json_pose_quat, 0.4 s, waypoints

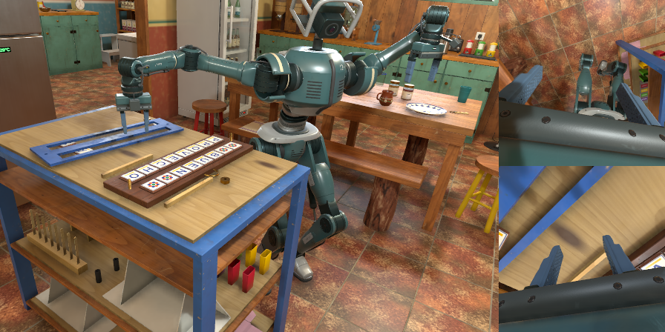R 17 -709 96, 1 1 -100, 9 100 1, 60. L 349 228 311, 0 0 -100, 0 -100 0, 110. Base. Camera 1244 -922 557, -79 43 -43, 45 89 7
{"right": {"position": [0.017, -0.709, 0.096], "rotation": [0.006, 0.047, 0.999, 0.007], "gripper": 0.060}, "left": {"position": [0.349, 0.228, 0.311], "rotation": [0.001, 1.000, 0.000, 0.000], "gripper": 0.110}, "base": [0.000, 0.000, 0.000]}

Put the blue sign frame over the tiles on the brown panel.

{"right": {"position": [-0.048, -0.746, 0.095], "rotation": [0.005, 0.356, 0.934, 0.003]}, "left": {"position": [0.349, 0.228, 0.310]}}
